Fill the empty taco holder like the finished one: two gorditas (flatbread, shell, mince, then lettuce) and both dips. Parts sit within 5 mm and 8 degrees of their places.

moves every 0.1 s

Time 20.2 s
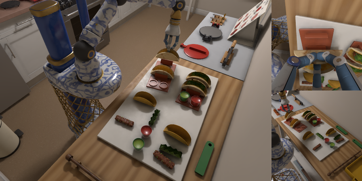C548 R553656480491597476564487424002t500494647i506504646m489508647e479584493

R498520501502500500500e500506506
R498525501502499500500
R498526500
R499524500
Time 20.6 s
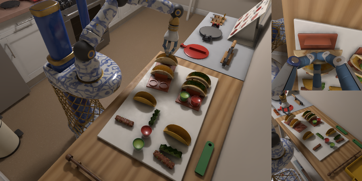C548 R552666480491597478565489425002t500494647i506504646m489508647e479586495

R499519500
R500514500
R500509500
R500506500
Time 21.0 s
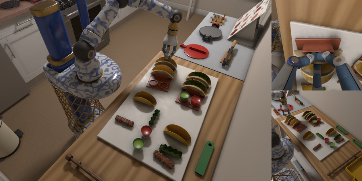C548 R552672480491597478565489425002t500494647i506504646m489508647e480589496

hold
hold
hold
R500500500t500504498i495497497m506496497
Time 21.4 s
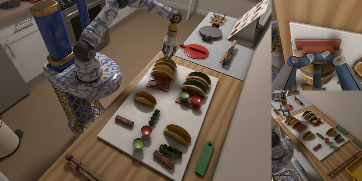C548 R552673480491597478565489425002t500494647i506504646m489508647e480589496

R501501500t500501500i499500500m501500500
R501500500t500499500i501500500m499500500
Rt500498500i501501500m499501500
R500499499t500498499i502501499m499501499
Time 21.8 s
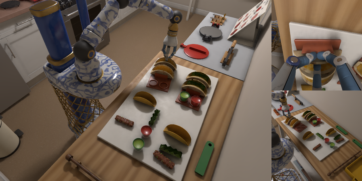C548 R553673480491597478565489425006t500492647i508505647m487509647e481589496

R500498499t500497500i502502500m498501500
R500494500t500490500i507504500m493504499
R500488499t500488500i509505500m492504499
R499476495501501500500i508504500m495502500
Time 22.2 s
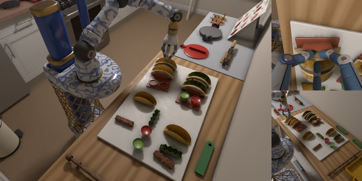C548 R553670480491597478565489425023t500481647i515509646m481512646e480588495

R500467488m499500500
R501469472501502499500m502498500e497485488
R501479457500503499500
R501490447501503500500
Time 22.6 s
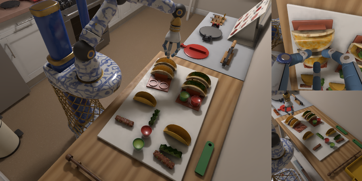C548 R553659467492598480562489422026t500479646i518510646m482511646e479582490

R501496442501503500500
R501500439501504499500
R501500440500504499500
R501500441500503499500e514499478
